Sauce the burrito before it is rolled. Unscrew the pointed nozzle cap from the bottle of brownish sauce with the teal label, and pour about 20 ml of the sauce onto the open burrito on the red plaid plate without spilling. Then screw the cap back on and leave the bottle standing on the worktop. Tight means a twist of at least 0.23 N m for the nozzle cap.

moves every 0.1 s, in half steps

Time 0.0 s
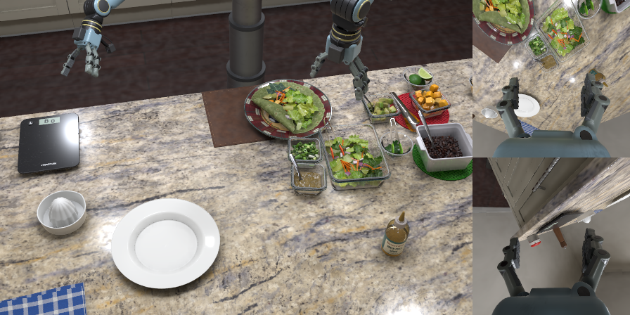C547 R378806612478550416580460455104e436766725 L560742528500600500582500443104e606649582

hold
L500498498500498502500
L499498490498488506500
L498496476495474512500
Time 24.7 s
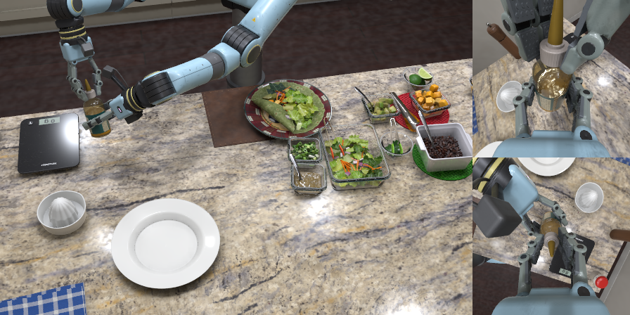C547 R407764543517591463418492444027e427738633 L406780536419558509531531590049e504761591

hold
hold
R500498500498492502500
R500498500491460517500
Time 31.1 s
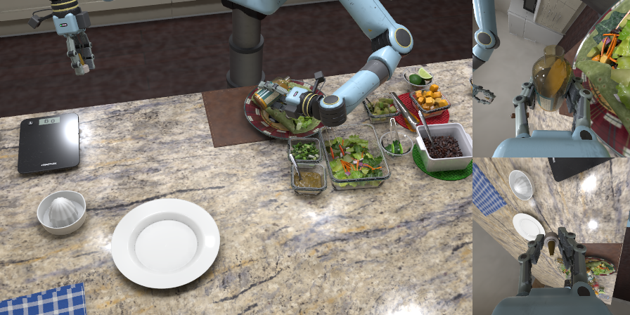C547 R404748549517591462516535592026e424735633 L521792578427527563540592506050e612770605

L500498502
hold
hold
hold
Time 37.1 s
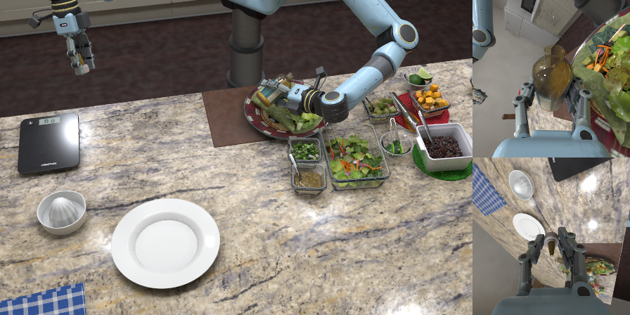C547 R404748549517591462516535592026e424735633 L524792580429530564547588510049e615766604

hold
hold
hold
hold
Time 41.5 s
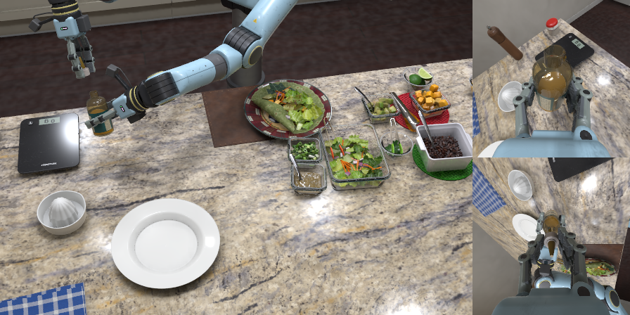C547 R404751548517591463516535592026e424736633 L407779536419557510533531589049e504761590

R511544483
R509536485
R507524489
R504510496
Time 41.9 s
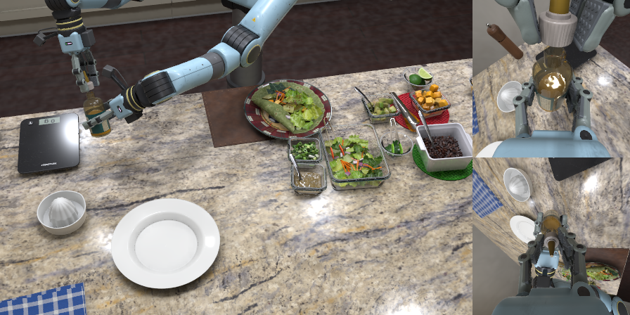C547 R406759545517591463516535592026e426738633 L406780536419558509532531590049e504761591

hold
hold
hold
hold
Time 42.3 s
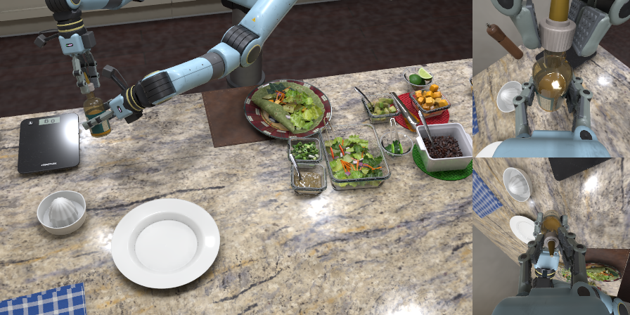C547 R406760545517591462516535592026e426738633 L406780536419558509532531590049e504761591

hold
hold
hold
hold
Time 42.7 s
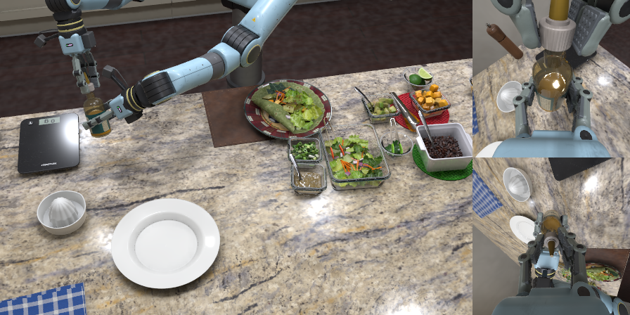C547 R406760545517591462516535592026e426738633 L406780536419558509532531590049e504762591

hold
hold
hold
hold
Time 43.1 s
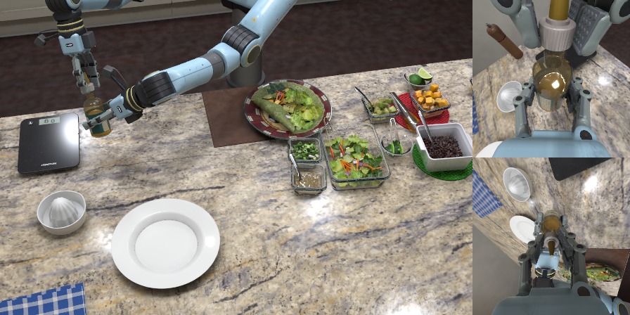C547 R406760545517591462516535592026e426738633 L406780536419558509532531590049e504762591

hold
hold
hold
hold
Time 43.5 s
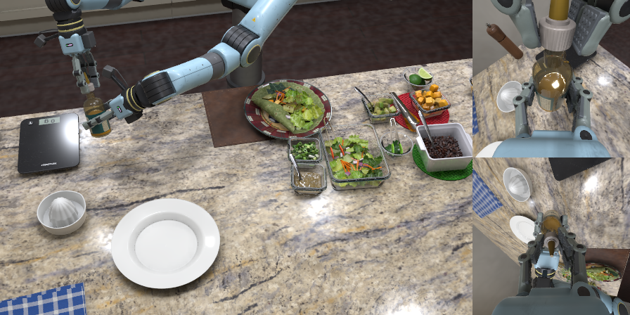C547 R406760545517591462516535592026e426738633 L406780536419558509532531590049e504762591

hold
hold
hold
hold
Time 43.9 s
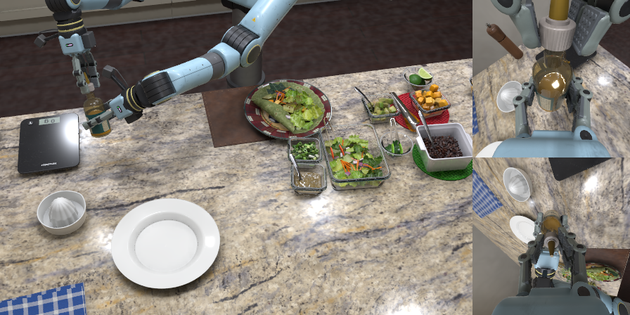C547 R406760545517591462516535592026e426738633 L406780536419558509532531590049e504762591

hold
hold
hold
hold
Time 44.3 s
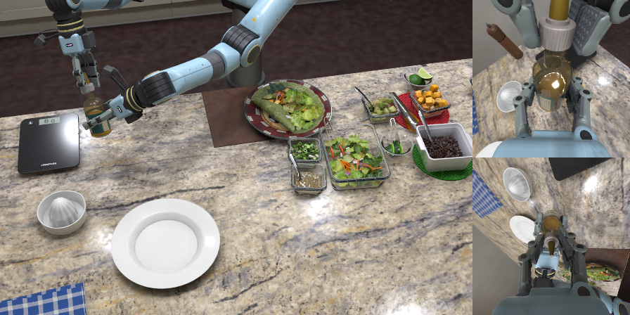C547 R406760545517591462516535592026e426738633 L406780536419558509532531590049e504762591

hold
hold
hold
hold
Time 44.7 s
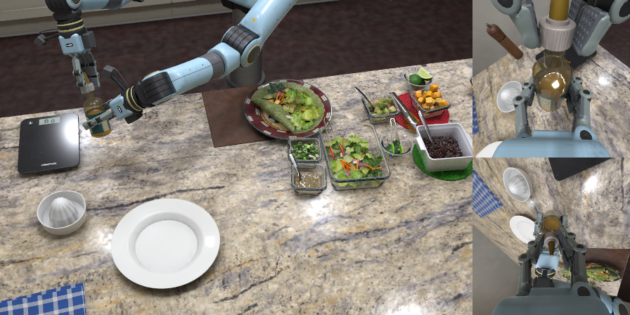C547 R406760545517591462516535592026e426738633 L406780536419558509532531590049e504762591

hold
hold
hold
hold
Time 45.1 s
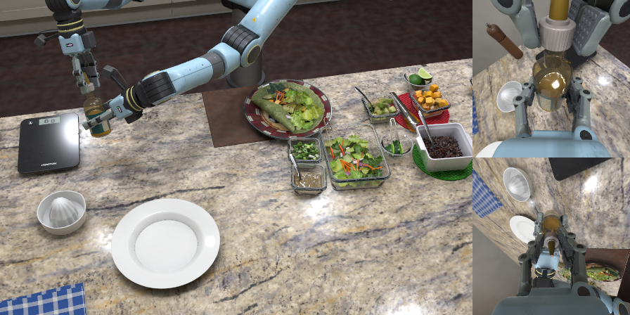C547 R406760545517591462516535592026e426738633 L406780536419558509532531590049e504762591

hold
hold
hold
hold
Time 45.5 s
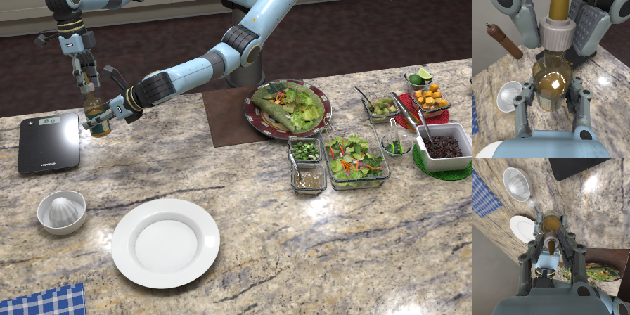C547 R406760545517591462516535592026e426738633 L406780536419558509532531590049e504762591

hold
hold
hold
hold
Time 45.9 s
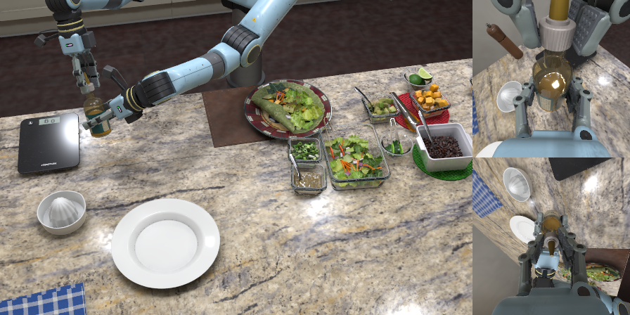C547 R406760545517591462516535592026e426738633 L406780536419558509532531590049e504762591

hold
hold
hold
hold
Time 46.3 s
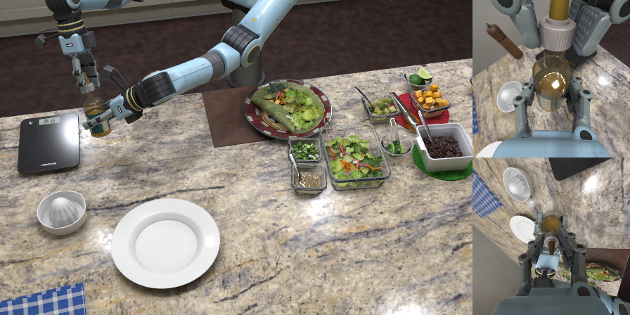C547 R406760545517591462516535592026e426738633 L406780536419558509532531590049e504762591

hold
hold
hold
hold
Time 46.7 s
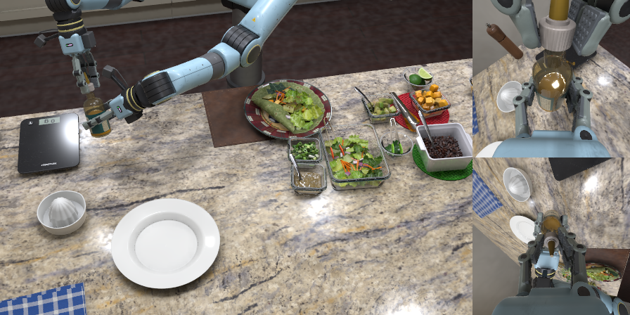C547 R406760545517591462516535592026e426738633 L406780536419558509532531590049e504762591

hold
hold
hold
hold
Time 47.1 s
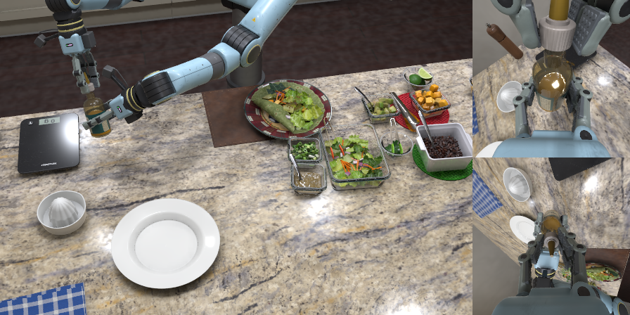C547 R406760545517591462516535592026e426738633 L406780536419558509532531590049e504762591

hold
hold
hold
hold
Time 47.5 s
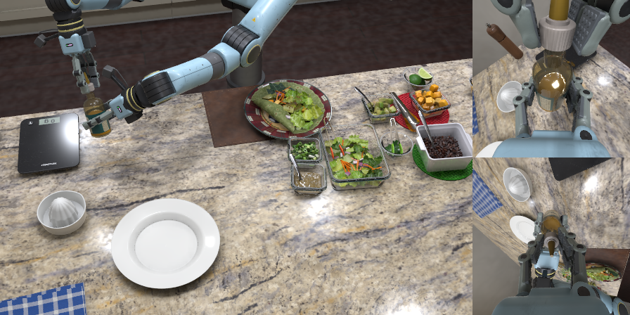C547 R406760545517591462516535592026e426738633 L406780536419558509532531590049e504762591

hold
hold
hold
hold
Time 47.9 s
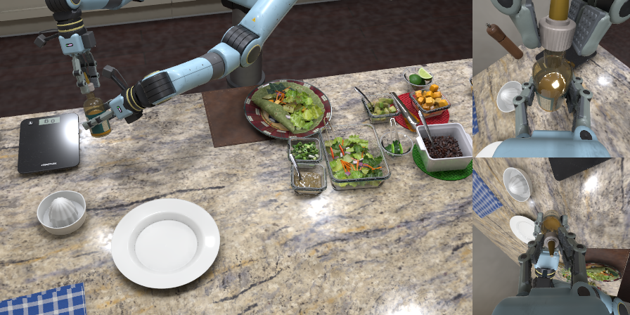C547 R406760545517591462516535592026e426738633 L406780536419558509532531590049e504762591

hold
hold
hold
hold
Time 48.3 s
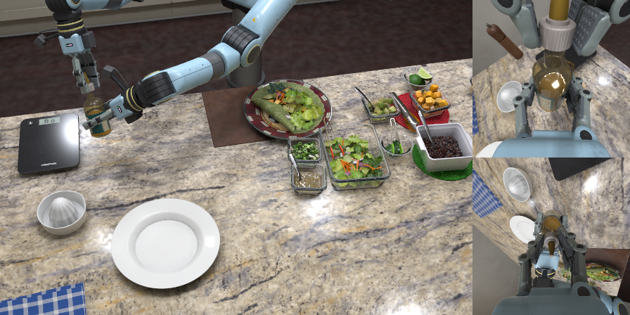C547 R406760545517591462516535592026e426738633 L406780536419558509532531590049e504762591

hold
hold
hold
hold
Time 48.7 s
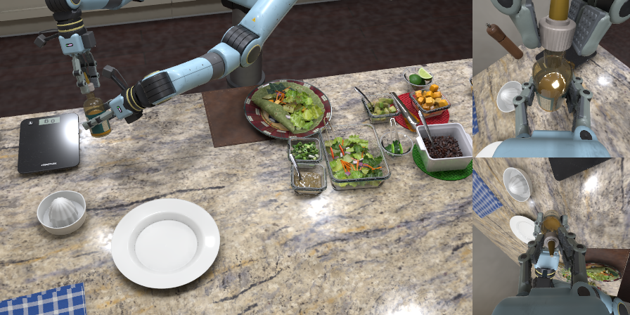C547 R406760545517591462516535592026e426738633 L406780536419558509532531590049e504762591

hold
hold
hold
hold
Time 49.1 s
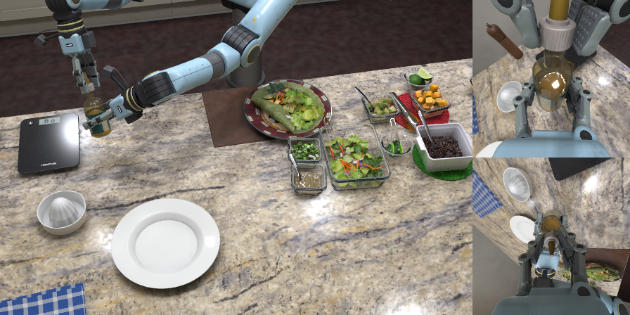C547 R406760545517591462516535592026e426738633 L406780536419558509532531590049e504762591

hold
hold
hold
hold
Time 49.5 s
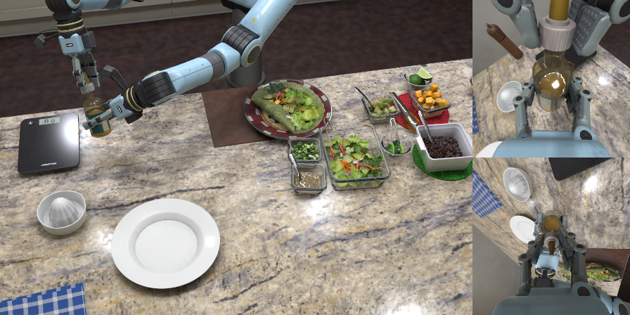C547 R406760545517591462516535592026e426738633 L406780536419558509532531590049e504762591

hold
hold
hold
hold
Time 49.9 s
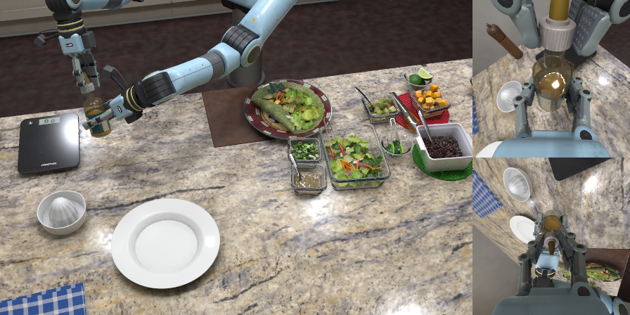C547 R406760545517591462516535592026e426738633 L406780536419558509532531590049e504762591

R502504498
R502510496
R502512494
R504512496
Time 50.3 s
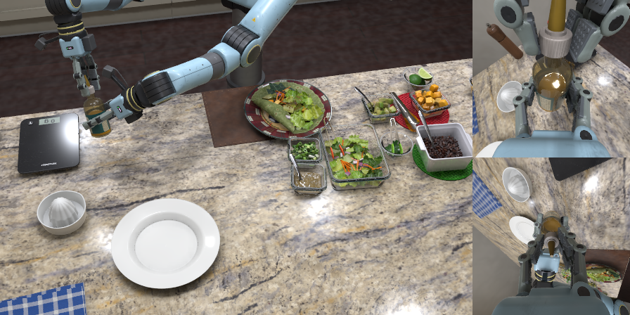C547 R406761544517591463516535592026e426738633 L406780536419558509532531590049e504762591

R504510496
R502508498500504498500
R500502498503526490500
R500502500507550480500
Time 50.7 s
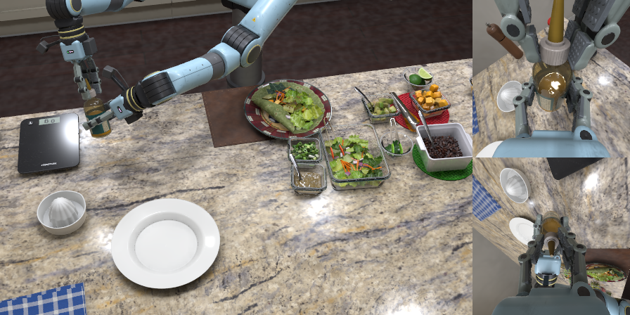C547 R407763543518591463524532591026e426738633 L406780536419558509532531589049e504761591

R500500500512574471500
R500500500516590465500
R500500498515598461500
R500502498515600459500
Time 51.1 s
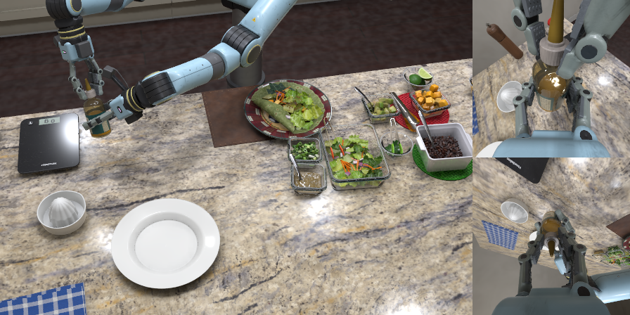C547 R407764543518591463578510561026e426738633 L406780536419558509532531589049e504761591

R500502498517600461500
R500500498517600461500
R500500498517600461500
R500500500515600461500
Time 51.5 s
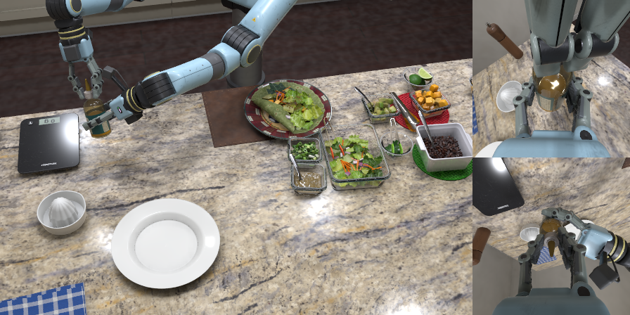C547 R407764543518591463597478492026e426738633 L406780536419558509532531590050e504761591

R500500500515600461500
R500502500517600461500
R500500498517600459500
R500500498517600459500
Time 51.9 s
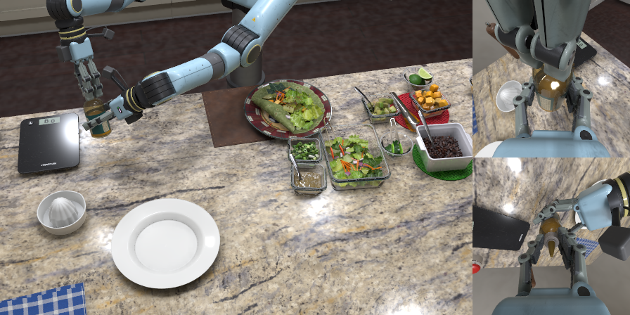C547 R407764543518591463565461434026e426738633 L406780536419558509532530590050e504761591

R498500500517600461500
R498500500517600461500
R500500500517600459500
R500500498517600459500
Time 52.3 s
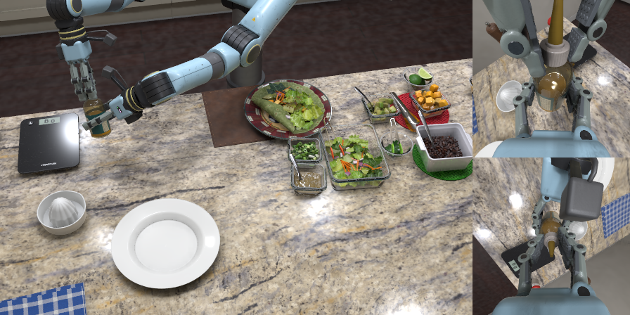C547 R407764543518591463481466408026e426738633 L406780536419558509532531590050e503761591

R498502498517600461500
R498500500517600461500
R500500500515600461500
R500502500515600461500
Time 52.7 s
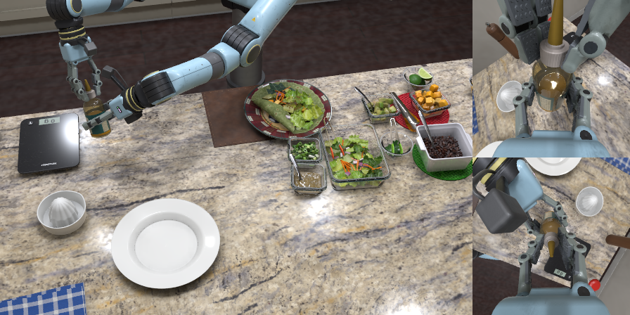C547 R407764543517591463418493444026e427738633 L406780536419558509532531590049e503761591

R500502500517600459500
R498502498516594463513
R498500500511560477500
R500500500
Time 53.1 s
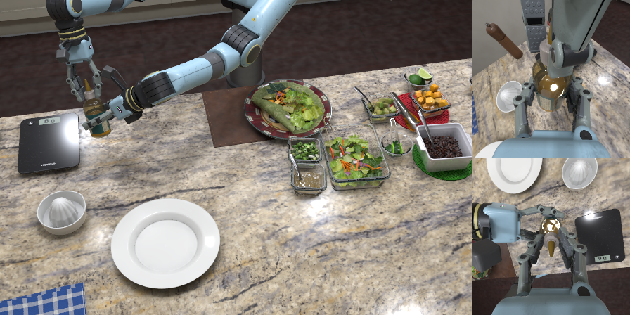C547 R407764543517591463402519500029e426738633 L406780536419558509532531590049e503761591

hold
R502500502498494502500
R500498502491462517500
R500498502486426531500
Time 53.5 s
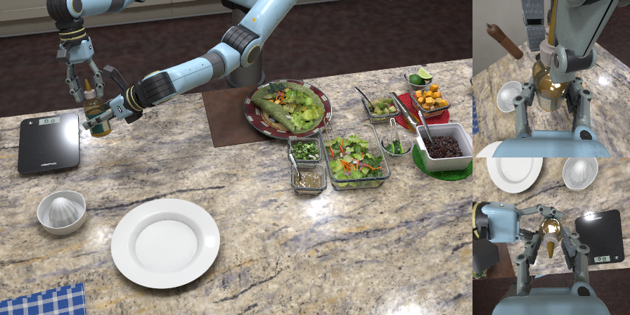C547 R407764543517591462401515492039e427739633 L406780536419558509532531590049e504762591

R500498502482408537500
R500498500483404539500
R500498500483406539500
R502498502483406539500
